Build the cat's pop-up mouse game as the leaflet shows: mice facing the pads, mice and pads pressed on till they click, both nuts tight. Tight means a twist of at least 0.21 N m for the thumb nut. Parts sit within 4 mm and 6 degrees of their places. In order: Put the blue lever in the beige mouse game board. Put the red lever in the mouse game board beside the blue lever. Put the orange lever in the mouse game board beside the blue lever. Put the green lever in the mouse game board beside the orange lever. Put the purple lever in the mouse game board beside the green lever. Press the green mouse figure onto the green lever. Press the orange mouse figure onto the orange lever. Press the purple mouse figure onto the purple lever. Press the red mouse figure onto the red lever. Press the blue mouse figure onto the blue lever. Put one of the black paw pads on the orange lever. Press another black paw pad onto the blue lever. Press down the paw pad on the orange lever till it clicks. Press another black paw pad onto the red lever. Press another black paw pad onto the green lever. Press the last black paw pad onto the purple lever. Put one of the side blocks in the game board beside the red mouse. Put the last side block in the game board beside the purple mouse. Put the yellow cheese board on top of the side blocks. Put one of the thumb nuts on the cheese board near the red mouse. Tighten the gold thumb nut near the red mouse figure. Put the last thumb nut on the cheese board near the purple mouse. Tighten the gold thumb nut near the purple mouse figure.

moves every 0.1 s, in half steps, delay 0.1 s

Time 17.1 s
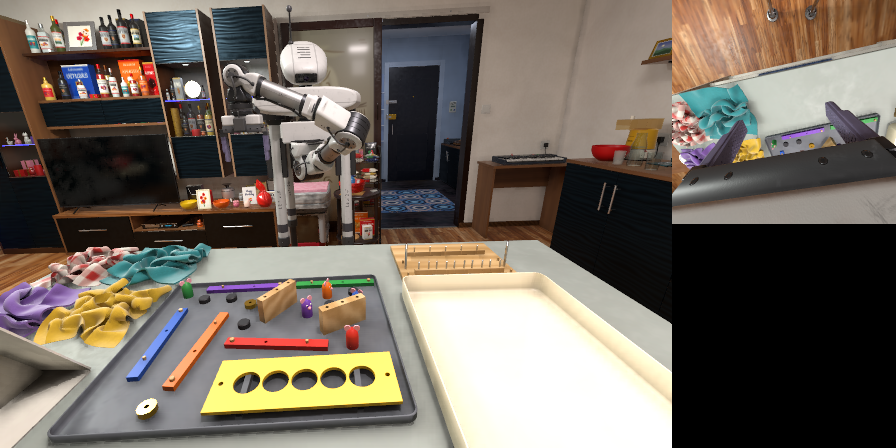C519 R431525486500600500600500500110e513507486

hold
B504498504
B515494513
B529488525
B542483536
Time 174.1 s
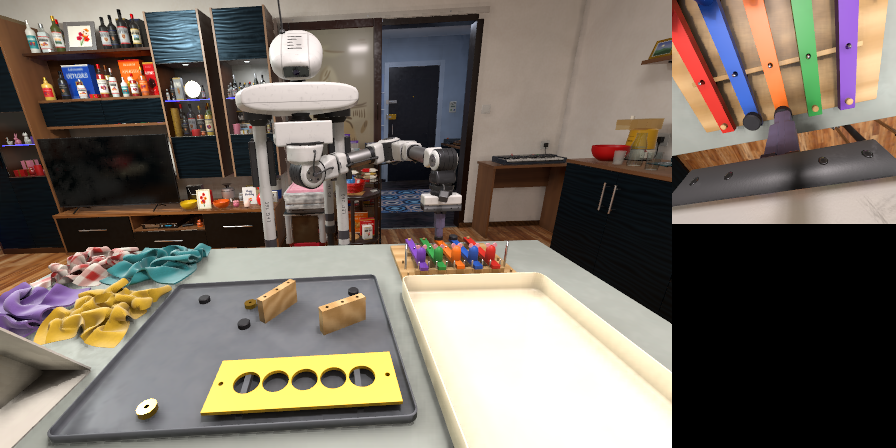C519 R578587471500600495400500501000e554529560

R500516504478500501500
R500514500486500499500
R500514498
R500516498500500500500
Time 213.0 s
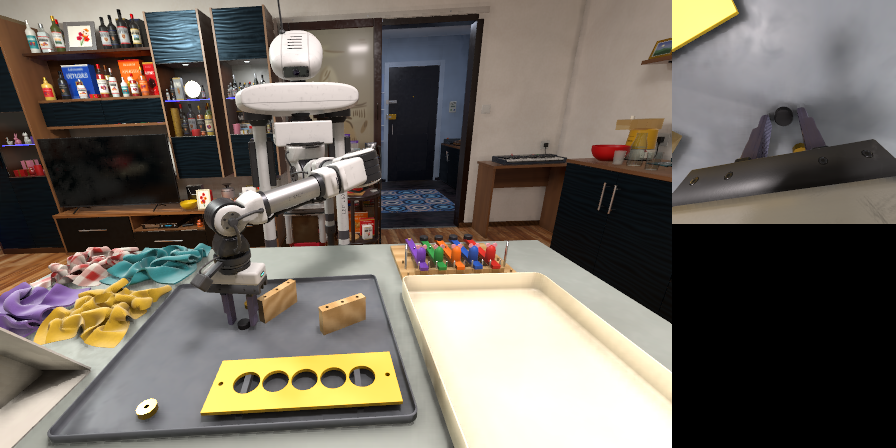C519 R447597382500600500401500513038e516528442

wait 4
R500500500500500500463
hold
hold
hold
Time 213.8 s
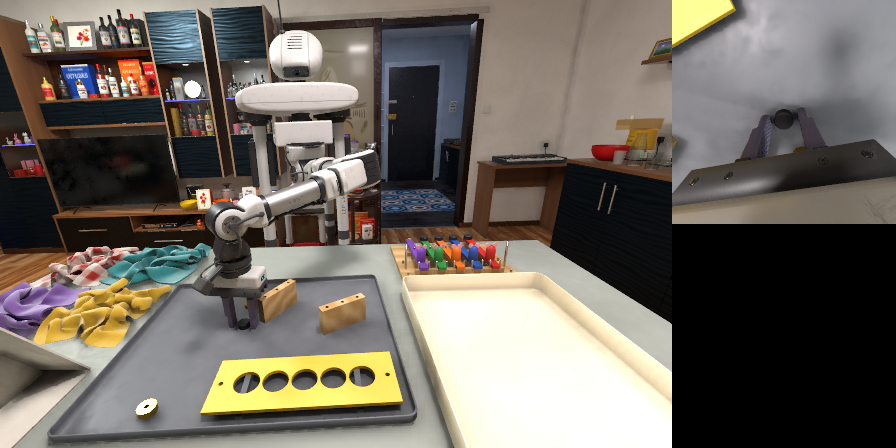C519 R447599382499600499401500513038e516529442

hold
hold
R500492500
R500480500
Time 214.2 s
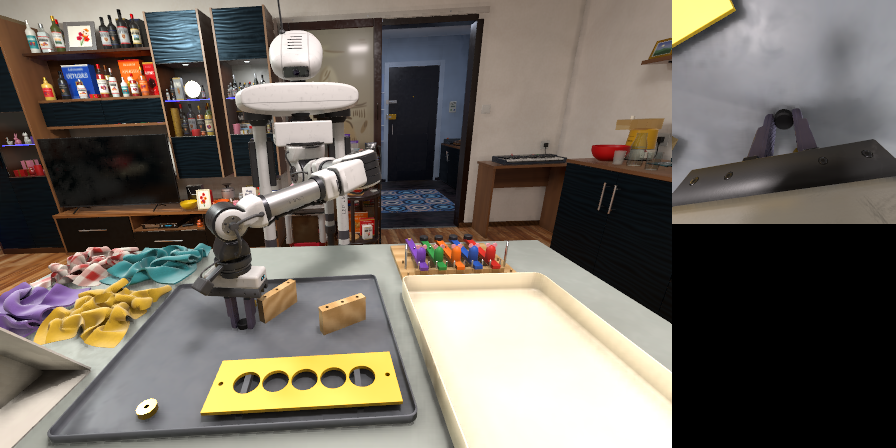C519 R447598382499600499401500513025e516529442

R500460500
R500438500
R508420506
R521408517
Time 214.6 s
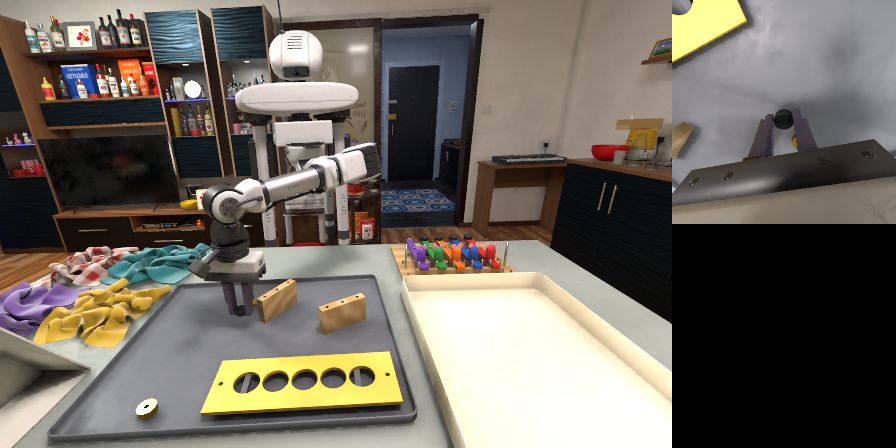C519 R447588382499600499401499514025e516525442

R544420534500498500500
R569450556
R586480569502498500500e584486569
R592494573502496500500e586496577
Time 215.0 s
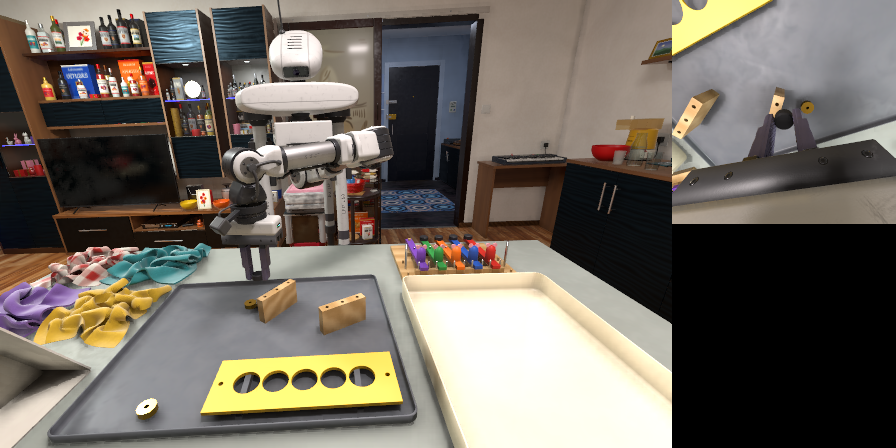C519 R459574392499600498401500513025e525516451

R592500575
R592500575502496500500
R592500575
R592502575502496500500
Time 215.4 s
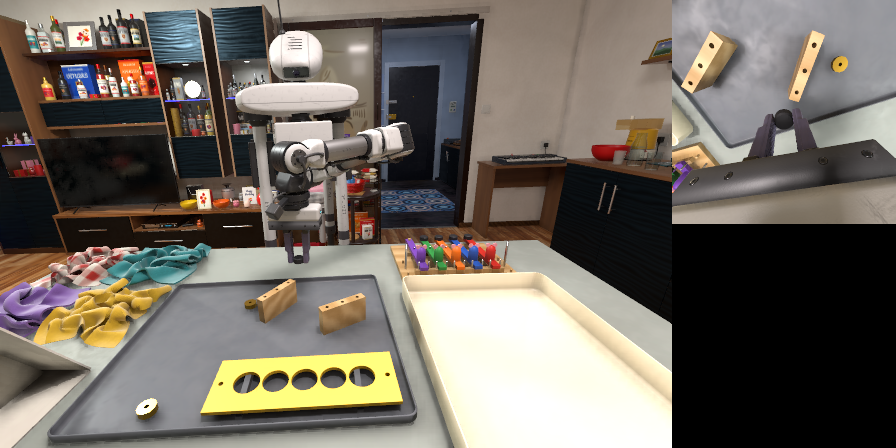C519 R479573408499600499400500510025e542514469

R592502575
R592500575500498500500
R592500575500496500500
R592500575
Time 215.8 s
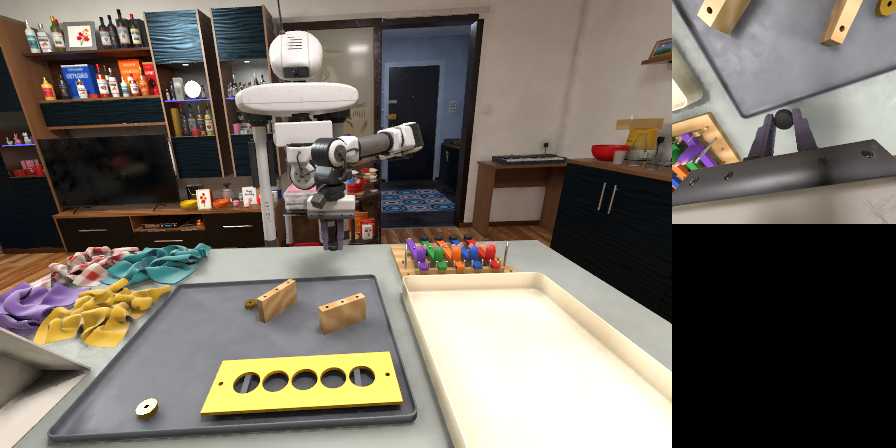C519 R498574424500600499400500508025e555515492

R590502575502496498500e528520614
R590502575
R592502573502498500500
R592500573502496500500
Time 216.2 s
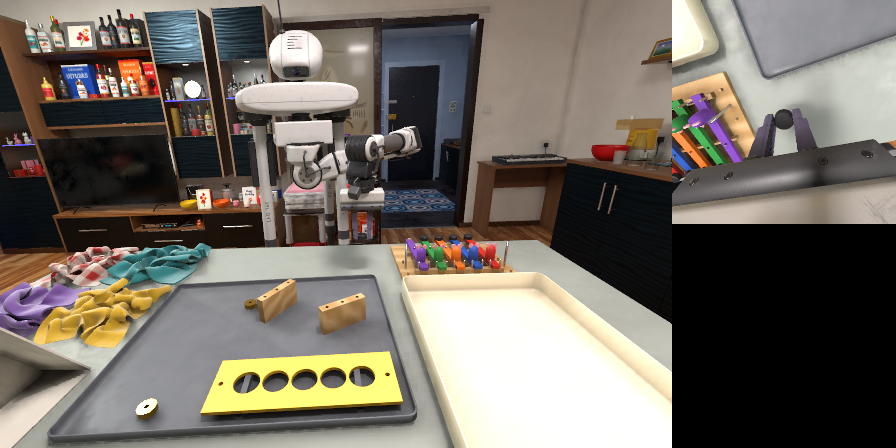C519 R518574440500600499400500505025e561519517

R590500573
R590500575500496498500
R592502575
R592506573500498500500
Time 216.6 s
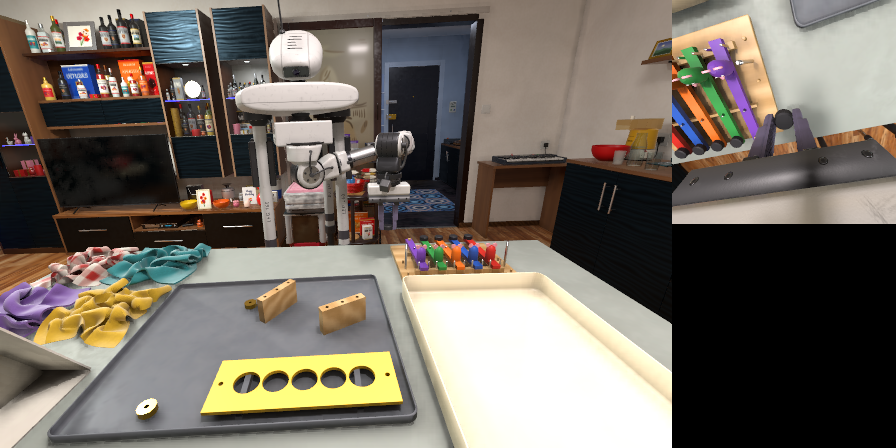C519 R538574457500600499400500503025e559523542

R583518565502498500500
R565532554
R542542534
R519544515
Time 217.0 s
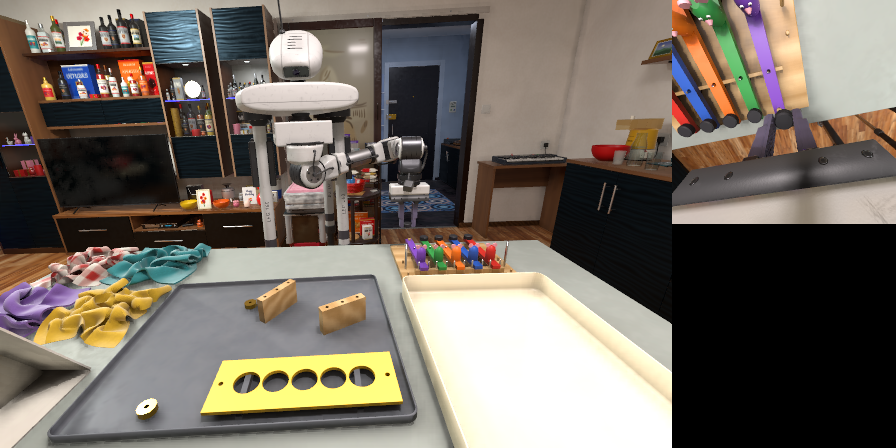C519 R554579470500600500400500502025e554528559

R506538504
R500526502
R500512500
hold
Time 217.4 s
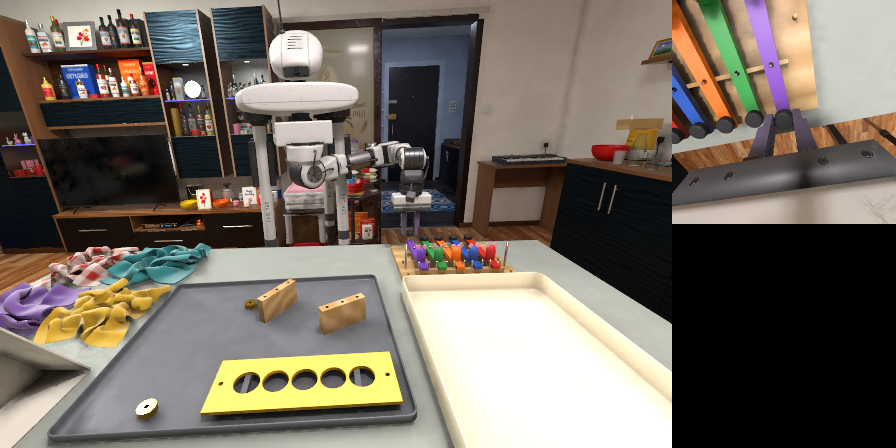C519 R555586471500600500400500502025e553532561

hold
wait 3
R498508500
R498514500
R500514500
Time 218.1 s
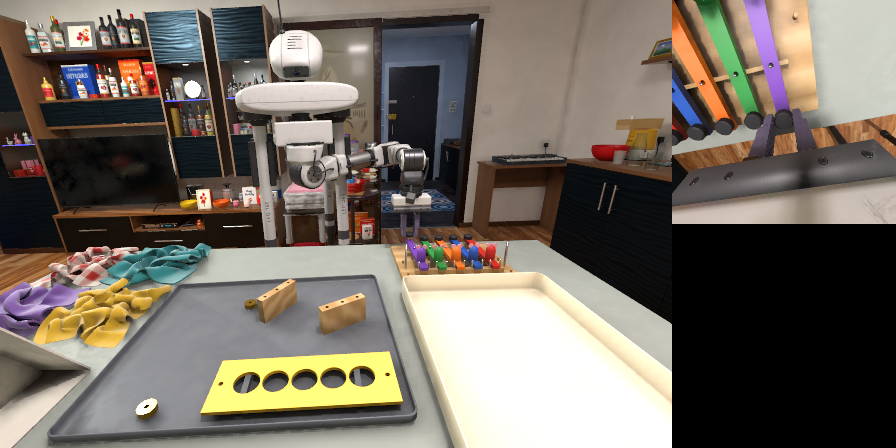C519 R555587471500600500400500502025e553533561

R502514500498500500500
R500514502490500499500
R500516504482500499500
R500514502480500501500
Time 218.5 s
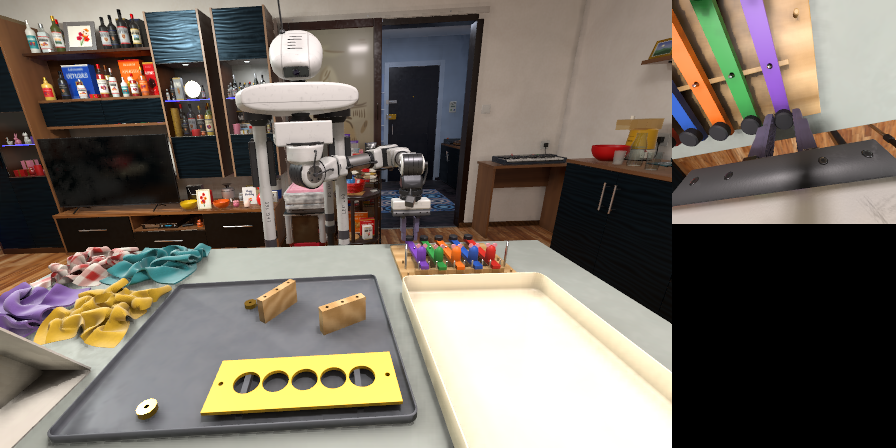C519 R555590471501600495400501502025e553535563

R500514502480500501500
R500512500e487530523
R500512498496500500500
R500512496
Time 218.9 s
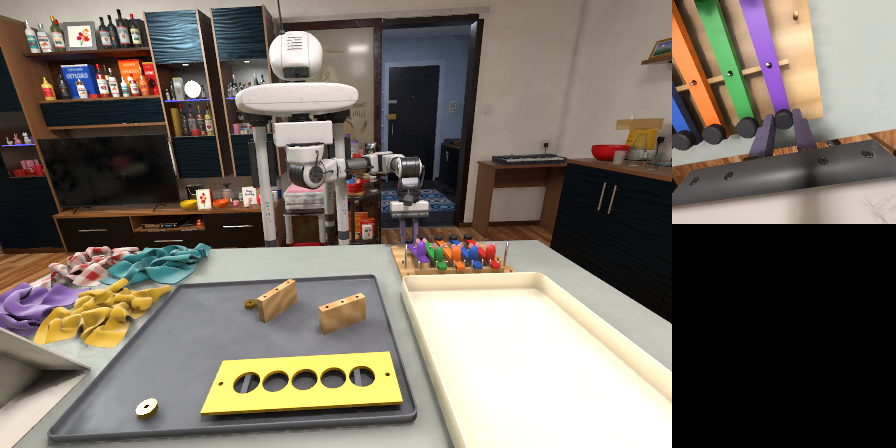C519 R555593471500599484400501502025e548543571

R500514496
hold
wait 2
R500508496
R500504496502500500515
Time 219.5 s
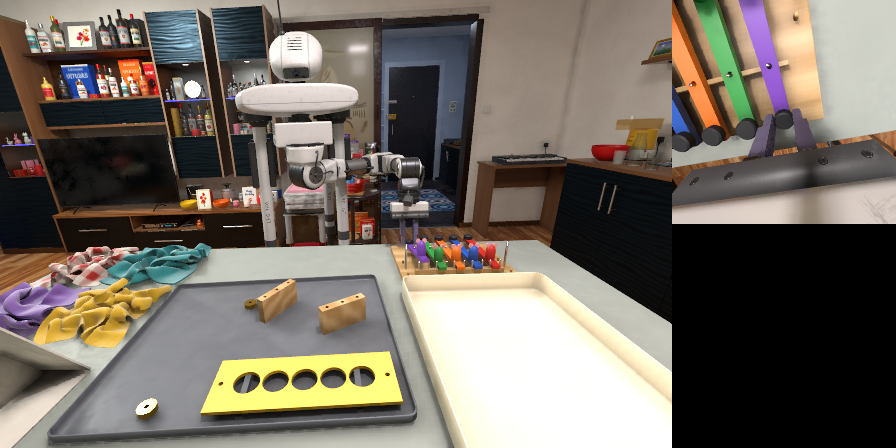C519 R555593471500599484400501502025e548544571

R500502496500500500510
hold
hold
hold
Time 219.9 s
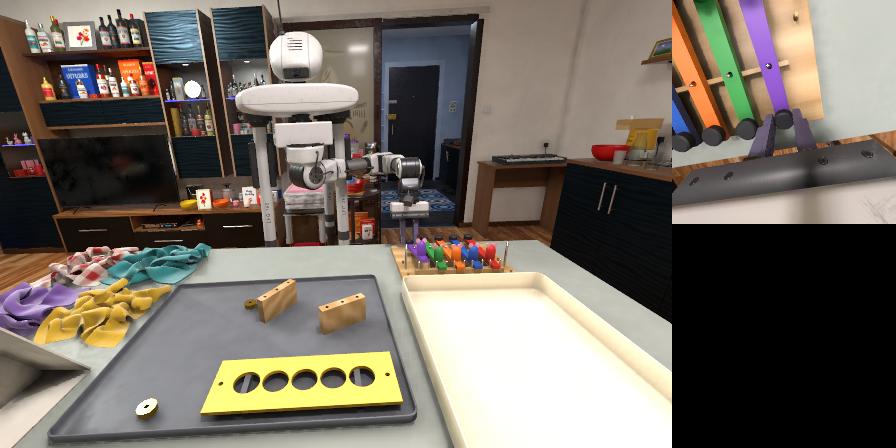C519 R555593471500599484400501502025e548544571

hold
hold
hold
hold
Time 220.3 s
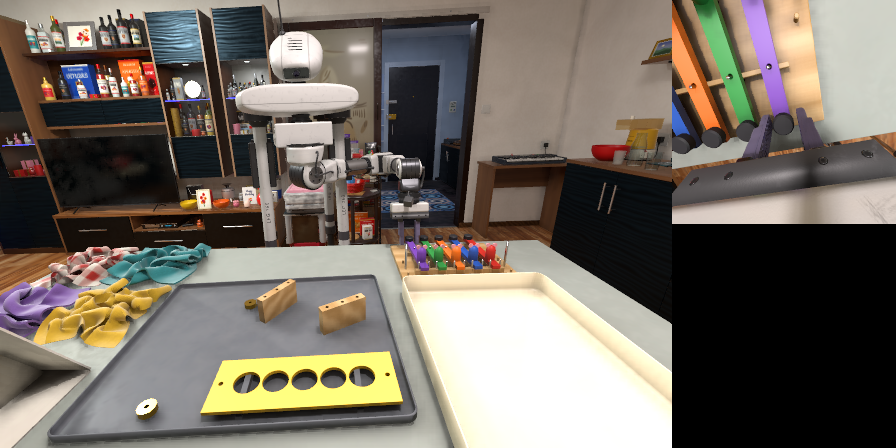C519 R555593471500599484400501502035e549544570

hold
R500484500
R500462500
R498438498
R488426491
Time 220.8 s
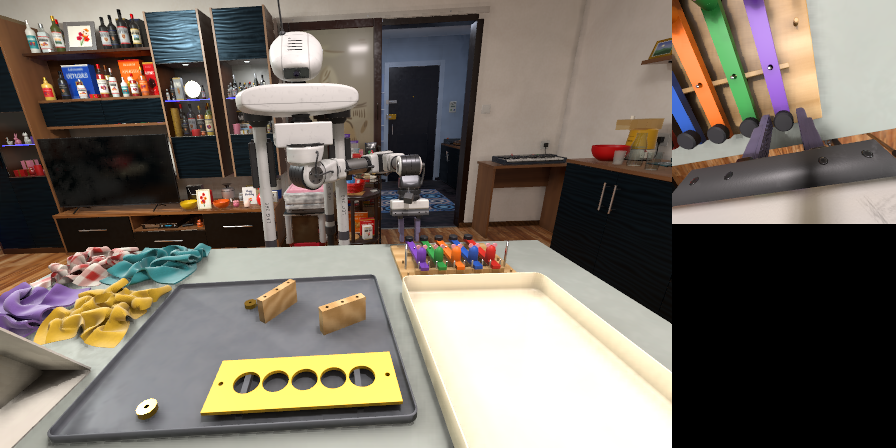C519 R555589471501599484400501502035e549541570

R460434468502502500500
R431450444502506500500
R414474427504510500500
R408490423504514498500
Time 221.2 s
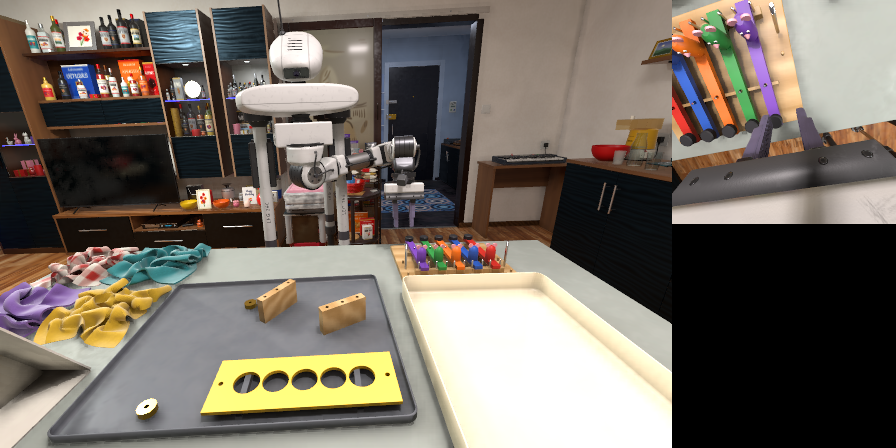C519 R547576464500599484400501504035e553532562

R404500423504516498500
R404500423504516498500
R406500423502518498500
R406500423502518498500
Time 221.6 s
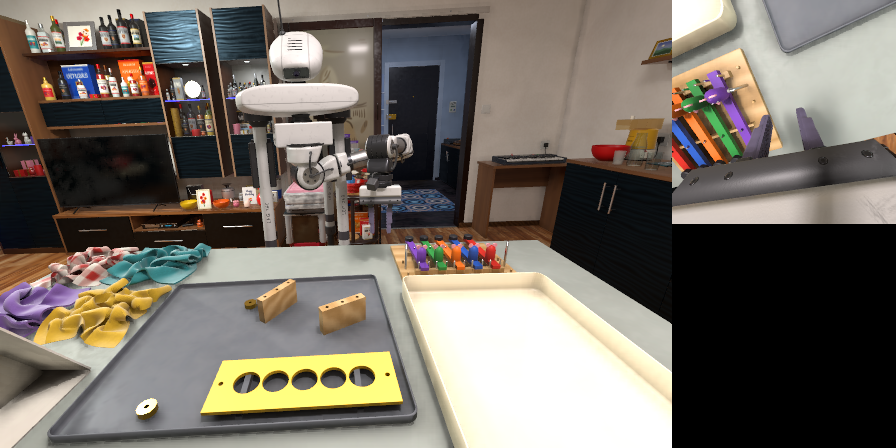C519 R527574447500599488401502515035e560525538

R406502423504518498500e500484360
R404500423504518500500
R404502423504518500500
R406502423504518498500
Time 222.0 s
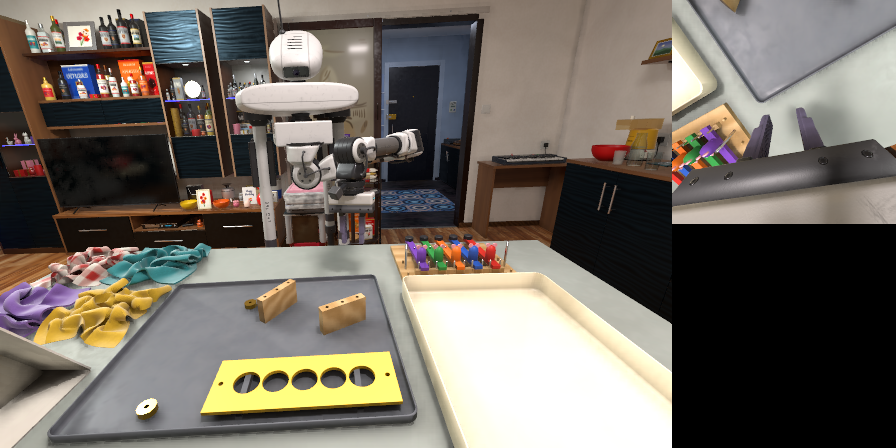C519 R506575430500600491404503528035e560520508

R406500423502518498500
R406500423502518500500
R406500421504518500500
R408502423504516500500
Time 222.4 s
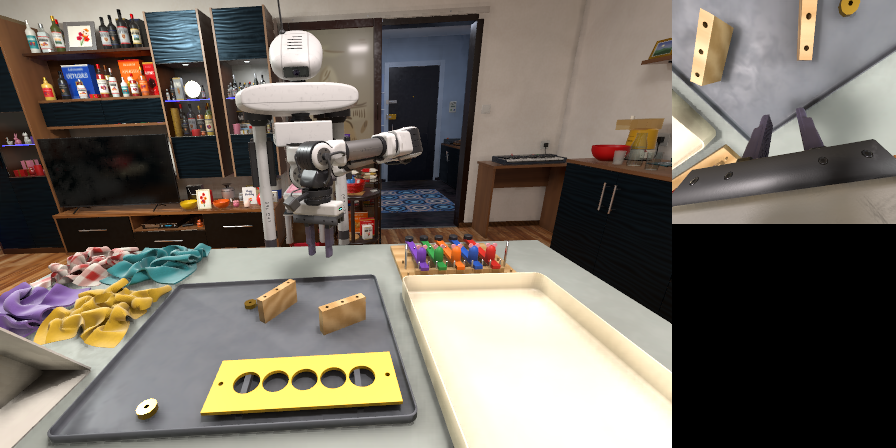C519 R486575413500600494409502541035e550518480

R420510433502516500500
R435516446502518500500
R454524461502516500500
R471530474502514500500
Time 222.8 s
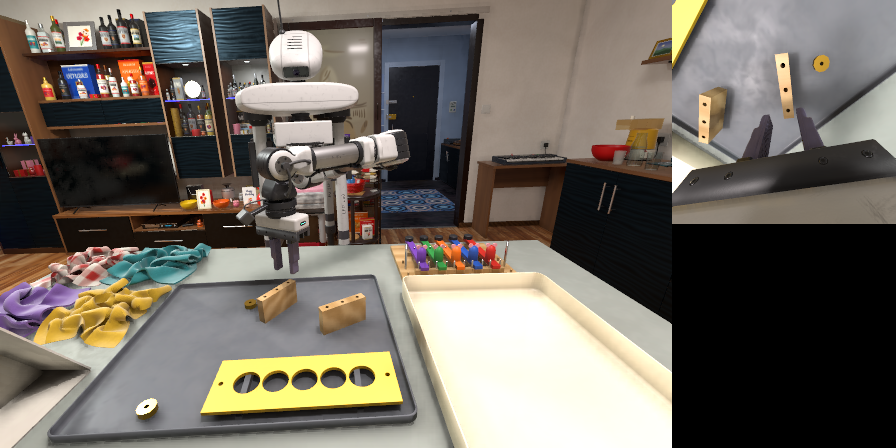C519 R468576399499600498415501552035e536519460

R487526487502510500500
R496518496500506500500
R498508500500504500500
R500502500
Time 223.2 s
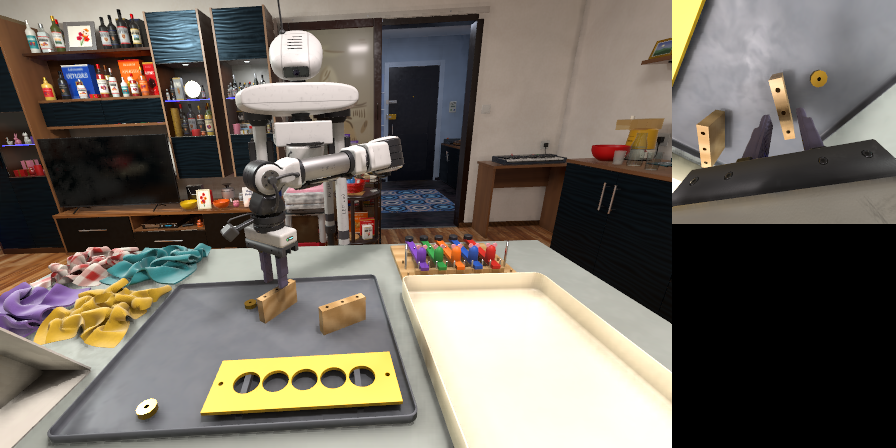C519 R464582395500600499419500559035e533522455

hold
hold
hold
R500508500
R500516500
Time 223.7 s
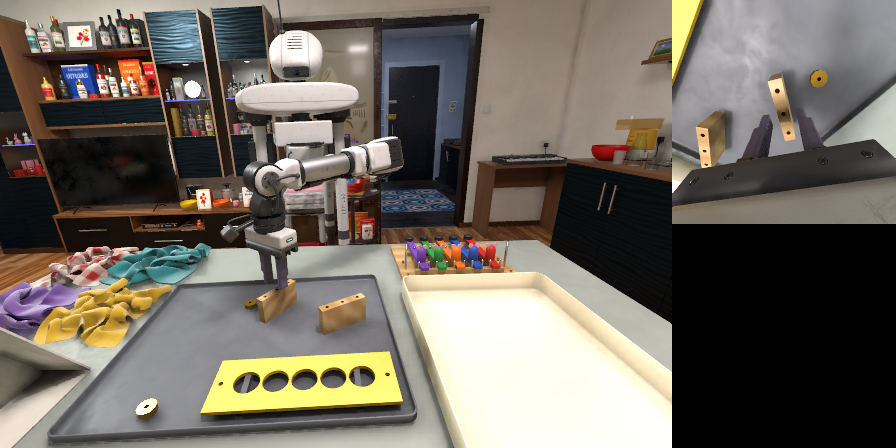C519 R464582395500600499419500559035e533522455

R500520500
R500520500
R502520500
R502518500
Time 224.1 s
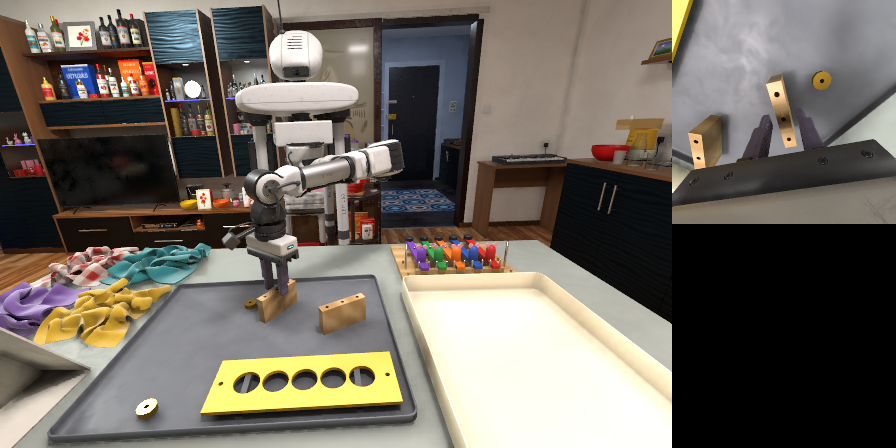C519 R464586395500600499419500559035e533524455

hold
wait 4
R500500500500500500465
hold
hold
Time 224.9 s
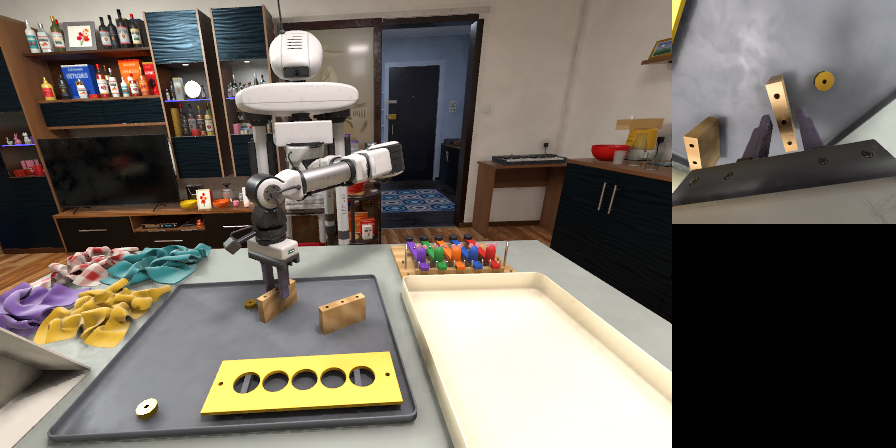C519 R464588395500600499419500559035e533525455

hold
hold
hold
hold
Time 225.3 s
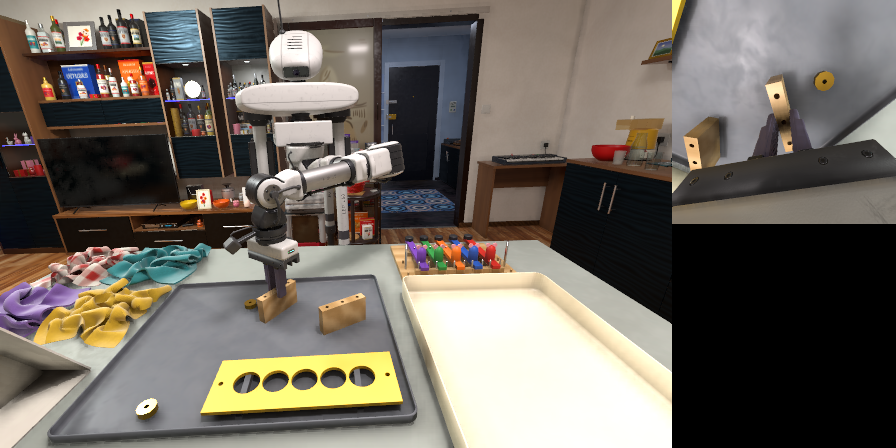C519 R464588395500600499419500559017e533525455

hold
R500494500
R500480500
R500460498
R500438500
R512420503500498500500
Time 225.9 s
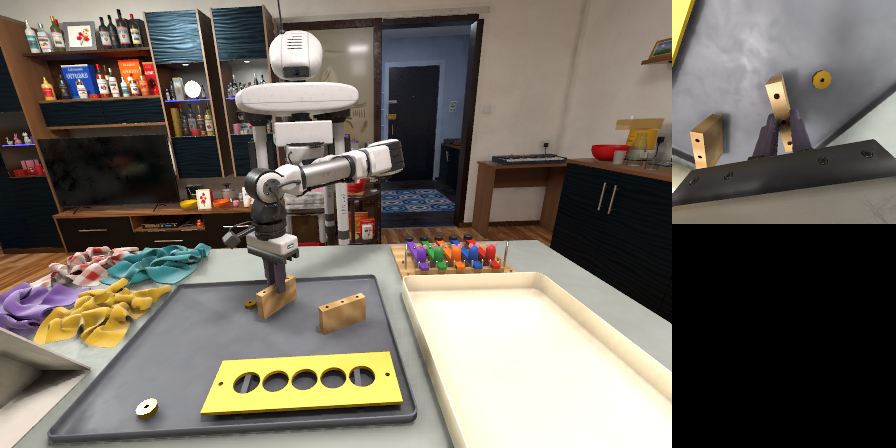C519 R464584395500600499419500559017e533523455

R532408508500496500500
R561422513500494500500
R591454523500490500500
R611480528502488500500e560504569
